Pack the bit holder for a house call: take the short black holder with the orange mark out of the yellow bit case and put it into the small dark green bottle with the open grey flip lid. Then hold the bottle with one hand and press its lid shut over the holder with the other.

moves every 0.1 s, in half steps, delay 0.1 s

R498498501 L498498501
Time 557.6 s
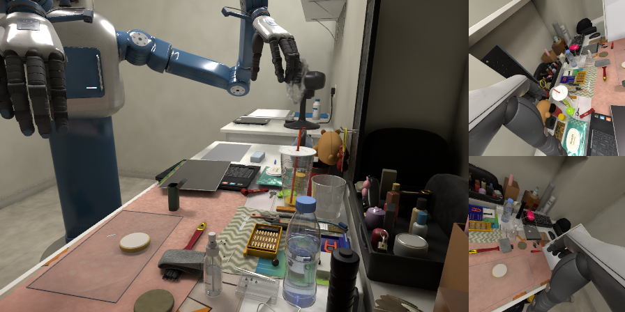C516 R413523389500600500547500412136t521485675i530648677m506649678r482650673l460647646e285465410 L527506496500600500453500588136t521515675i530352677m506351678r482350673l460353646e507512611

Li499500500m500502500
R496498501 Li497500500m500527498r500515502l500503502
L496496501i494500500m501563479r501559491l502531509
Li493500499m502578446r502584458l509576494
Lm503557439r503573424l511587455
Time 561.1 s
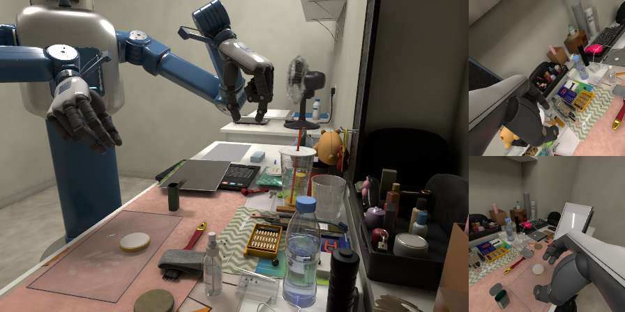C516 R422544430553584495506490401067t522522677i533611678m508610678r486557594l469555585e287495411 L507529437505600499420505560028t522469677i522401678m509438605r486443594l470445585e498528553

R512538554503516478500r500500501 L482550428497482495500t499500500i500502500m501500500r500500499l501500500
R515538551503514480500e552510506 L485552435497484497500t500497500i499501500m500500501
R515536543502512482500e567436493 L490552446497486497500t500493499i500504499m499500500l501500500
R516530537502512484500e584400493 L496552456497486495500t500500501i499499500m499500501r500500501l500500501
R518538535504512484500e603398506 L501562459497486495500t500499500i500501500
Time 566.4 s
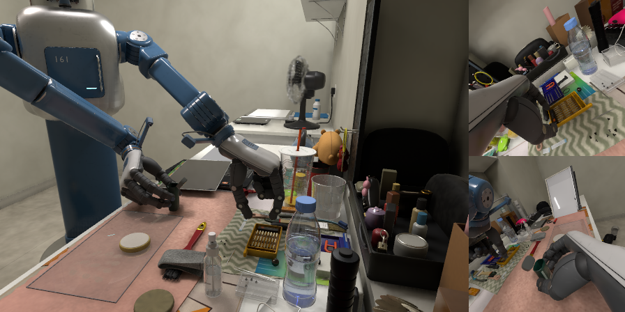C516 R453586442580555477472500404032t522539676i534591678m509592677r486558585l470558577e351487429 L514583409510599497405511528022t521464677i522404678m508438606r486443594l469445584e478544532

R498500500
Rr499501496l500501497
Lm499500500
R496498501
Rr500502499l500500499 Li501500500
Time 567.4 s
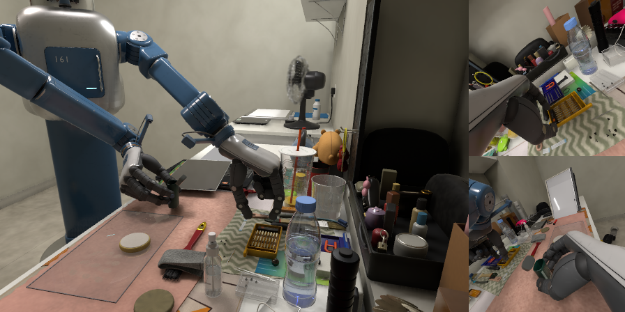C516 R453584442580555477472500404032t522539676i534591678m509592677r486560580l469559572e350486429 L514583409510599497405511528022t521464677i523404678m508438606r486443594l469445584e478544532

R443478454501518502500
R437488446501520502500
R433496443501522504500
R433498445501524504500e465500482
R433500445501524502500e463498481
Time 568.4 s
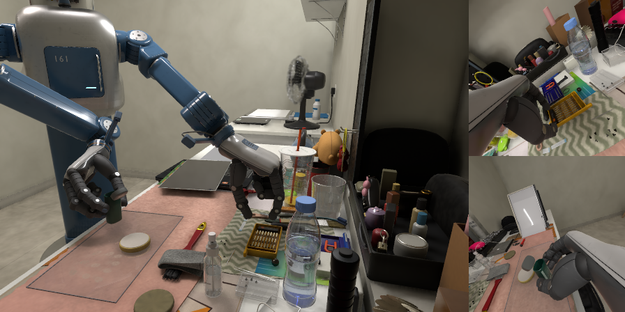C516 R422580415564560453441500419032t522539676i534591678m509592677r486560580l469559572e331482418 L514583409510599497405511528022t521464677i523404678m508438606r486443594l469445584e478543533

R482504488
R493502496 Lm499500499
hold
hold
Lm499500500
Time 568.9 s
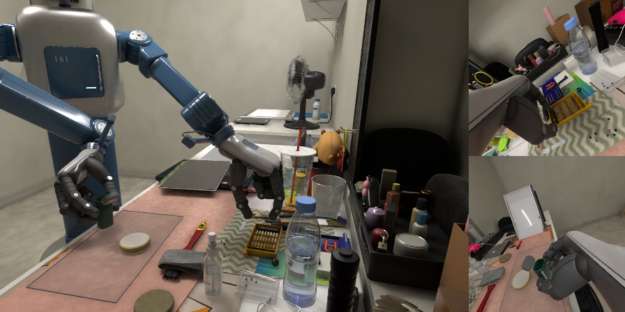C516 R418581412563560451439500421032t522539676i534591678m509592677r486560580l469559572e327482417 L514583409510599497405511528022t521464677i524404678m507438605r486443594l469445584e478543533

hold
Li500499500
L496502501m499500500
L495506503i501499500
L495508503i501500500
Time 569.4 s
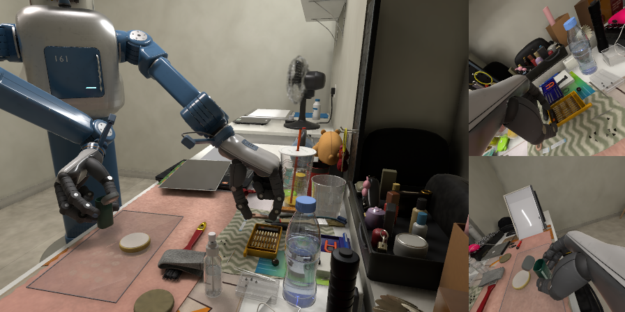C516 R418581412563560451439500421032t522539676i534591678m509592677r486560580l469559572e327482417 L513583409510599497405511528022t521464677i524404678m506438605r486443594l469445584e478544533

L497508503i501500500m499500500
L497508503i499500500
L495508503i499500500
L495506503500498500500m499500500
L496508501
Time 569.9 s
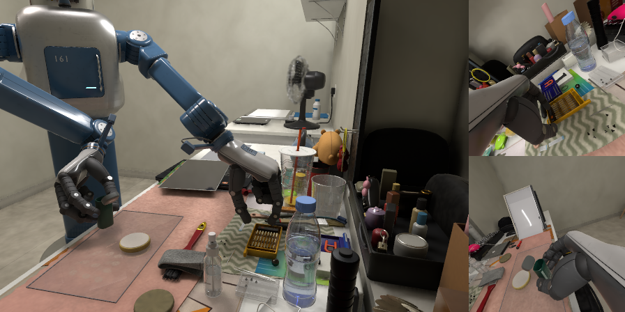C516 R418581412563560451439500421032t522539676i534591678m509592677r486560580l469559572e327482417 L513587409510599497405511528022t521464677i525403678m505438605r486443594l469445584e477545533

L498508501i501500500
L498508501m499500500
L498508501
Rt502512497i498493498r499501499 L498508501m499500500
L498508501m499500500
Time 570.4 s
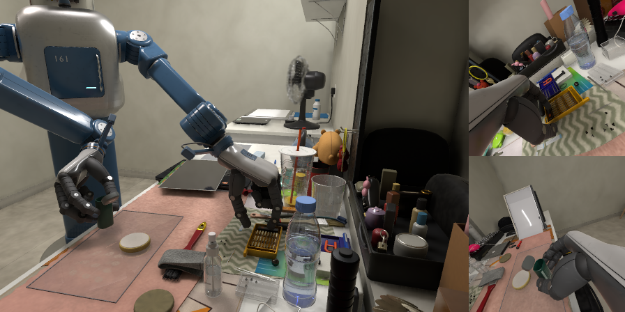C516 R418581412563560451439500421032t522539676i534591678m509592677r486560580l469559572e327482417 L513590409510599497404510528022t521464677i527404678m504438605r486443594l469445584e476546533

L498508501
L498496501i499500500m498500500
L498496501i498499500
hold
Li499500500
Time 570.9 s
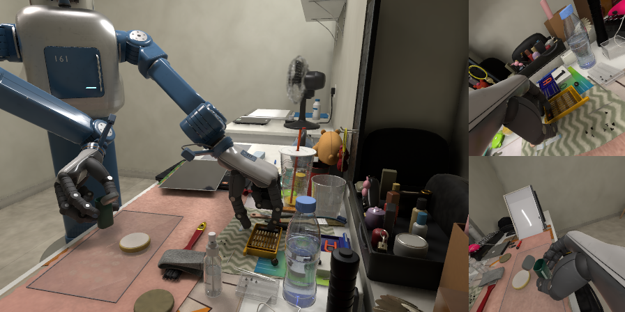C516 R418582412563560451439500421032t522539676i533591678m509592677r485561579l468559572e327482417 L513590409510599497404511528022t521464677i527404678m503438605r486443594l469445584e476546533

Lm498500501
Li498500500
Lt500499500i498496500
L496498501t500495500i501500500
L493500503t500494500i502504500
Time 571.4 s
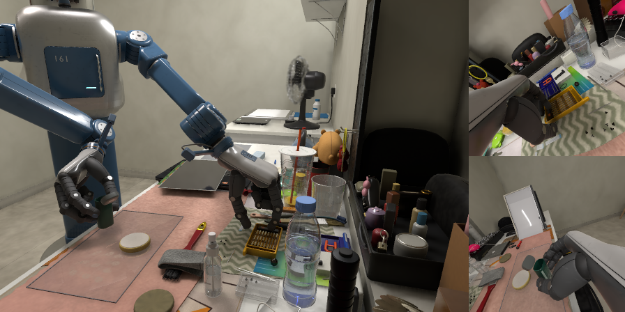C516 R418581412563560451439500421032t522539676i533591678m509592677r485561579l468559572e327482417 L513590409510599497404511528022t521464677i528401678m502439605r486443594l469445584e476546533

Lt500495500i502508500
L493500503t500496500i500508500
L493502503i500508500
L493504503t500497499i499500499m499499500r500500499
L493504503t500493498i500505497m499499497r500499496l501499497
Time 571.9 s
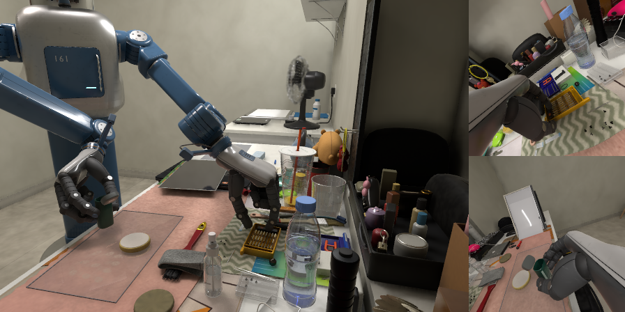C516 R418581412563560451439500421032t522539676i533591678m509592677r485561579l468559572e327482417 L512590410511599497404511527014t522457677i531404679m501439605r486443594l469445584e476547534

Lt500490498i500508497m500501495r500500496l501499496
Lt500491498m500501495r499500496
Rt500511498m500496499 Lm500501495r499500496l501499496
Lm500501495r499499496
Lm500500495r500499496l501499497
